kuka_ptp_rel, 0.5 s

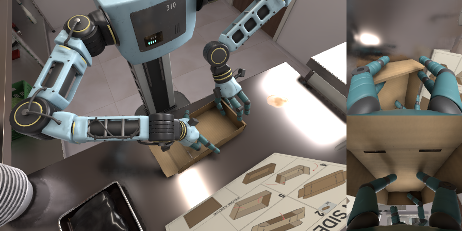R joints 77 53 -88 112 99 -56 -126, 430 -65 26, 0 56 -83, -100 1 0, 38, tips 15 -22 129, 19 32 130, -19 88 119, -19 -90 117. L joints 119 25 -125 129 -117 69 118, 438 84 48, 56 7 -83, 82 11 56, 59, tips 19 37 131, 19 -38 131, -19 -38 131, -19 38 131. Torso joints 591. Base. Camera 634 -245 617, -46 21 -86, 52 85 -7

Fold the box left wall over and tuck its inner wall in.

R: GRIP(39.7)
L: PTP_REL {A1 -0.65, A2 2.35, A3 4.95, A4 -10.34, A5 23.41, A6 0.31, A7 -22.91}
L: GRIP(59.0)
